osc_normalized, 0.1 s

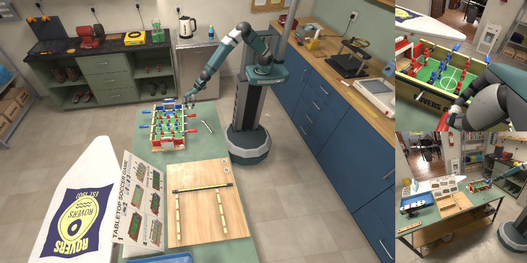R 345 -588 137, 41 -4 -91, -10 -100 0, 8, tips 15 31 125, 15 62 125, 7 45 63. Base. Camera 1424 -582 1053, -68 2 -74, 8 100 -4

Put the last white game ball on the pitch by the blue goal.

[-0.133, -0.060, 0.029, 0.003, 0.010, -0.055, 1.00, 0.000, 0.000, 0.000, 0.000, 0.000, 0.000, 0.000, 0.000, 0.000, 0.000, 0.000, 0.000]
